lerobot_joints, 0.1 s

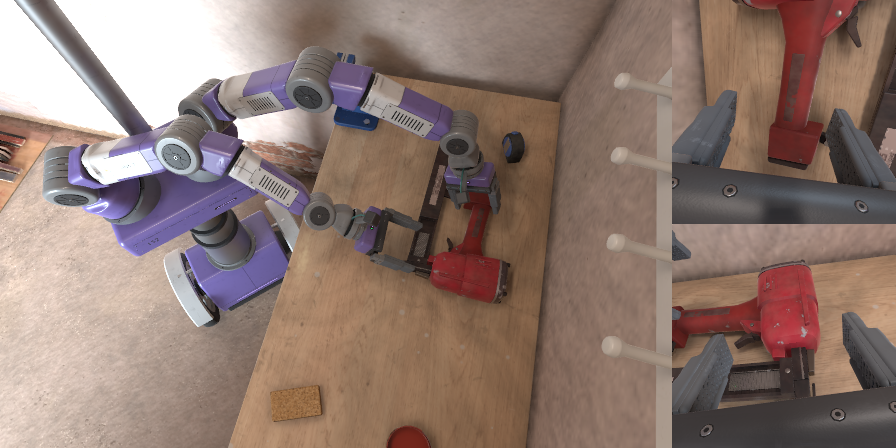R joints -66 84 -37 60 154 11 48, 537 414 139, 65 65 -39, 73 -68 6, 94. L joints 31 41 -17 57 7 48 79, 526 603 130, 37 15 -92, -73 -57 -39, 77. Torso joints 242. Camera 796 156 1084, -38 14 -91, 49 87 -8
{"right_j1.pos": -66.2, "right_j2.pos": 83.6, "right_j3.pos": -37.1, "right_j4.pos": 60.4, "right_j5.pos": 153.7, "right_j6.pos": 10.8, "right_j7.pos": 48.1, "right_grip.pos": 100, "left_j1.pos": 31.3, "left_j2.pos": 40.9, "left_j3.pos": -16.8, "left_j4.pos": 56.6, "left_j5.pos": 6.9, "left_j6.pos": 48.1, "left_j7.pos": 79.2, "left_grip.pos": 82, "t1.pos": 242.1}

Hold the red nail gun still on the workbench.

{"right_j1.pos": -66.0, "right_j2.pos": 83.2, "right_j3.pos": -36.5, "right_j4.pos": 60.3, "right_j5.pos": 153.4, "right_j6.pos": 10.4, "right_j7.pos": 47.8, "right_grip.pos": 100, "left_j1.pos": 31.2, "left_j2.pos": 40.6, "left_j3.pos": -16.7, "left_j4.pos": 56.6, "left_j5.pos": 6.6, "left_j6.pos": 48.4, "left_j7.pos": 79.4, "left_grip.pos": 82, "t1.pos": 219.4}
